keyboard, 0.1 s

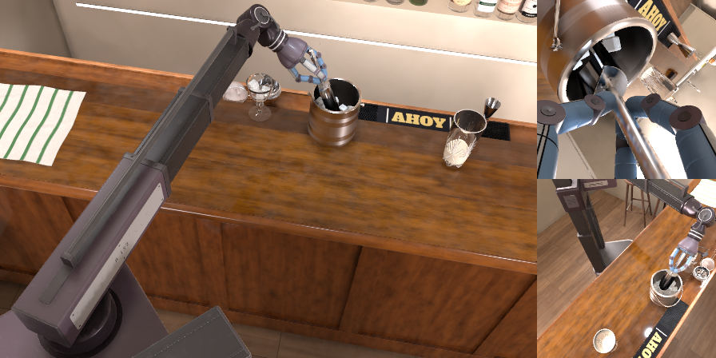R 164 1101 1182, 77 63 -14, 64 -77 2, 7, tips 0 -19 146, 7 3 145, -7 3 146. Camera 2383, 1 80 60, 100 -1 0

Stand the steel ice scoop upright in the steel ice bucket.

> f1 z8
